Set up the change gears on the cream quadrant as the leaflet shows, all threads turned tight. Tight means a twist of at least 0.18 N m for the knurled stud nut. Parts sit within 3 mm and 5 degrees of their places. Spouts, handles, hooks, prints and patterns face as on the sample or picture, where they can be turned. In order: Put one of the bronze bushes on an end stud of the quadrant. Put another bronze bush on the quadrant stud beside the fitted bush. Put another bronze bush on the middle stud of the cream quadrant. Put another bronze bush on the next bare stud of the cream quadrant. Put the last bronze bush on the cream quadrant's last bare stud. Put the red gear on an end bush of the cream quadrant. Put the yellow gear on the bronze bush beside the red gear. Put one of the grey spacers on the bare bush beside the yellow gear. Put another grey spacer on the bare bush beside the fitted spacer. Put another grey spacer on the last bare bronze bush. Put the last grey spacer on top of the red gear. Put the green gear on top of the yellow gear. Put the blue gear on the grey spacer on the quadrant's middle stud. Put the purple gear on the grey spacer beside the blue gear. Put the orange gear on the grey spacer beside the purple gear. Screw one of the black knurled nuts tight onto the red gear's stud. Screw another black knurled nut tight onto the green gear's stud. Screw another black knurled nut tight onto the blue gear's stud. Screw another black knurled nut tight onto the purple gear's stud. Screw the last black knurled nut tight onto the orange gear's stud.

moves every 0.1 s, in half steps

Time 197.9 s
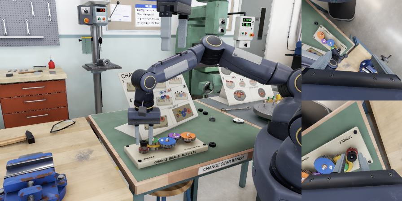C517 R496595441500600500401500485034e560514481 L516508401501600500458500409110e572463347

R502498501500392500500
R502500501500388500500e497520512
R502498501500390500500
R502498501501392498500
R502498499500392500500e496520507
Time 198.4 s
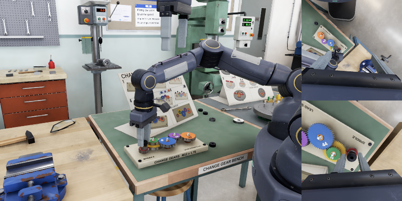C517 R495595441500600500460500408034e559518483 L516508401501600500458500409110e571462347

R502500501500392500500
R504500501500392500500
R502498499500392500500e496516505
R502498499500392500500
R502498501500390500500
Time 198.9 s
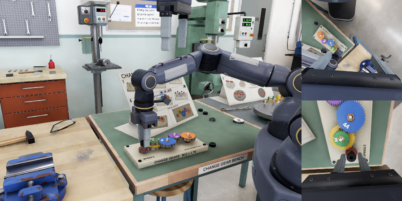C517 R496595441500600500547500412034e559522485 L516508401501600500458500409110e571462347

R501498502500392500500e498516506
R504498501500390500500
R504500501500390500500
R502498499500388500500e496516501
R502498501500390500500
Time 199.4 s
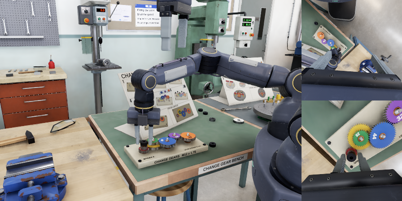C517 R496595441500600500600500501034e558525487 L516508401501600500458500409110e572463347

R502498501500388500500
R502500501500392500500e498514501
R502500499500390500500
R502500501500390500500
R502496501500390500500e499512502
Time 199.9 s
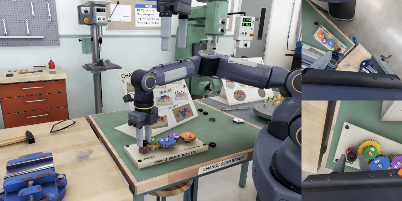C517 R496595441500600500555500584034e558527487 L516508401501600500458500409110e571463347

R502498501500390500500
R502498501500392500466
R502498501499408502500e499510504
R502498501499430502500
R504500501500458500500
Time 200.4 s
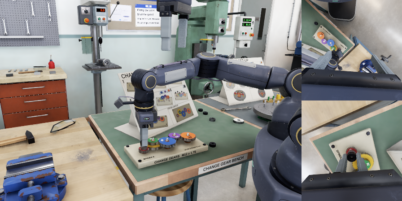C517 R495595441500600500477500597025e558530488 L516508401501600500458500409110e571462347

hold
hold
hold
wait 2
R504500501500526500500
R504500501500556500500
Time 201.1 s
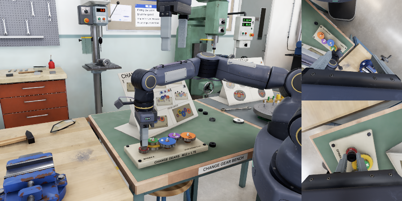C517 R495595441500600500480500598024e558530488 L516508401501600500458500409110e572463347

R504500499500584500500e501496498
R502500499500600500500
R502500499500608500500e499496496
R502500499500610500500
R504500499500610500500
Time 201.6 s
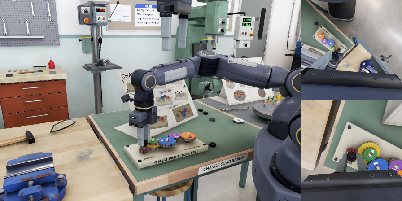C517 R495595441500600500563500578024e558528487 L516508401501600500458500409110e572462347

R504500499500610500500e501496498
R502500499500610500500
R502500499500610500500
R502500499500610500500e501492496
R502500499500608500500
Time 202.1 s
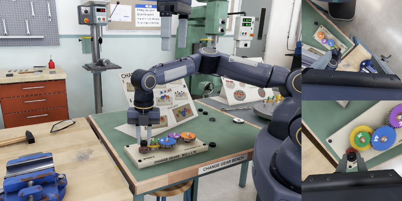C517 R496595441500600500599500489024e558525486 L516508401501600500458500409110e572463347

R502500499500610500500
R502500499500612500500e501492496
R502500501500610500500
R502500501500608500500
R502500501502610501500e502490494
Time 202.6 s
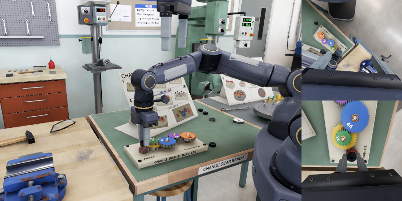C517 R496595441501600500554499416024e559522485 L516508401501600500458500409110e572463347

R502500501502612501500
R502500501502610501500
R502500501500610500500e500490494
R502500501500612500500
R502500501502610501500
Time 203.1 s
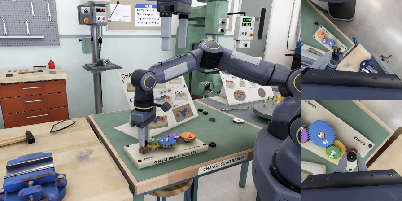C517 R496595441500600500450500414024e559518484 L516508401501600500458500409110e571462347

R502500501502610501500e502490492
R502500501500612500500
R502500501500610500500
R502500501502610501500e501486488
R502500501502610501500
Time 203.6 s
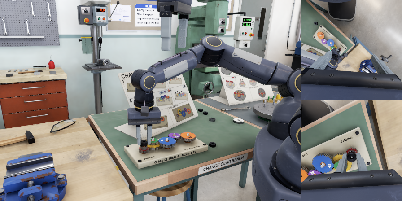C517 R496595441500600500400500495024e559514481 L516508401501600500458500409110e571462347

R502500501500608500510
R502500501500594500506
R502500501502574501509e502494492
R502500501502540501500
R504498501500510500500
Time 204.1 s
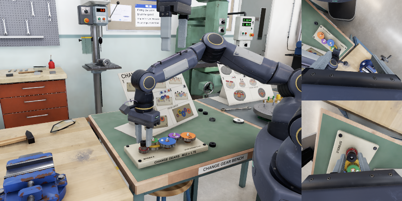C517 R495595441500600500422500563031e560512478 L516508401501600500458500409110e571463347

R504496501500474500500
R502498501500446500500
R502498501500418500500
R502498501500400500500e498518514
R502498501500392500500
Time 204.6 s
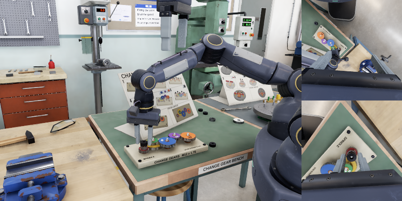C517 R495595441500600501401500514033e560513480 L516508401501600500458500409110e571463347

R502500501498390499500
R502498501498388499500e500518515
R502498499500388500500
R504500501500392500500
R502500501500390500500e499518510
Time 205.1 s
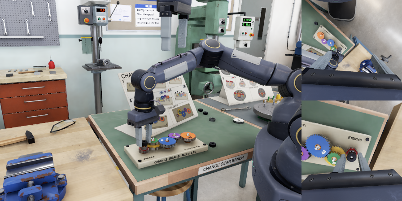C517 R496595441500600500435500424033e559517483 L516508401501600500458500409110e572463347

R502498501500392500500
R502498501500390500500
R502498501500392500500e498518508
R502500499500390500500
R504500501500390500500
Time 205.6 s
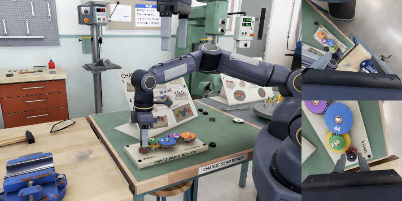C517 R495595441500600500528500404033e559522485 L516508401501600500458500409110e572462347

R504498501500390500500e498516506
R502498501500390500500
R502500501500392500500
R502498501500392500500e497514503
R502498499500390500500
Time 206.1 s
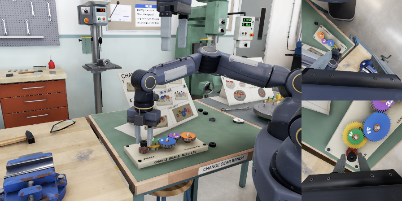C517 R496595441500600500596500471033e558525486 L516508401501600500458500409110e571463347

R502498501500390500500
R502500501500390500500e498514501
R502498501500390500500
R502498501500390500500
R502498501500392500500e499510502
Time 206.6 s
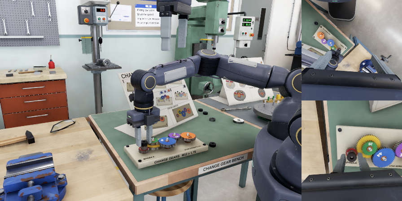C517 R495595441500600500576500565033e558527487 L516508401501600500458500409110e572463347

R502498501500392500500
R504498501500390500500e497518503
R504498499498394499467
R502500499498406499500
R502498501500430500500
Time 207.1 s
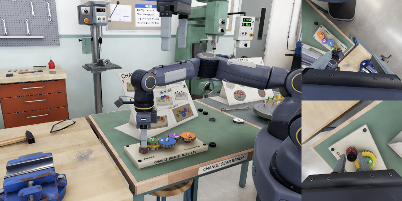C517 R496595441501600500492500600033e558530488 L516508401501600500458500409110e571463347

R502498501499460502500
R502498501499484502500
hold
hold
hold
hold
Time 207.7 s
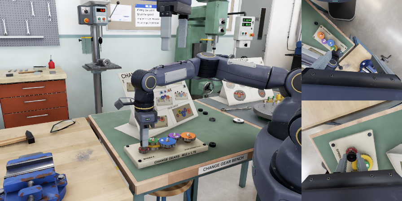C517 R496595441500600500474500597025e558530488 L516508401501600500458500409110e572463347

R502498501500528500500
R502498501500556500500e499500498
R502498501500582500500
R502498501500598500500e499500498
R502498501500606500500
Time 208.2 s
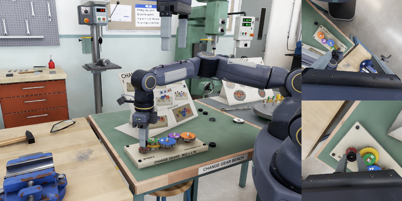C517 R496595441500600500537500593025e558529488 L516508401501600500458500409110e572463347

R502498501500610500500
R502498501502608501500e501492496
R502498501502610501500
R502498501500612500500
R502498501500610500500e501490496
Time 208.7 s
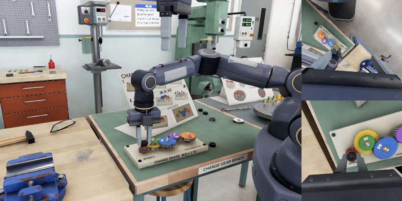C517 R496595441500600500596500529025e558526487 L516508401501600500458500409110e571463347

R502498501500610500500
R502498501500612500500e499494496
R502498501500610500500
R502498501500612500500
R504498501500608500500e498490493
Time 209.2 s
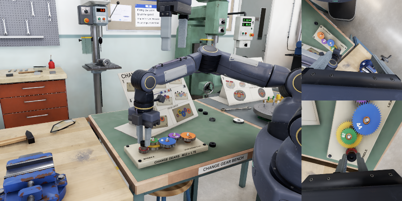C517 R495595441500600500576500435025e559523486 L516508401501600500458500409110e571463347

R504498501500608500500
R504498501500610500500e499492496
R504498501500610500500
R504498501500610500500
R504498501500610500500e498490491
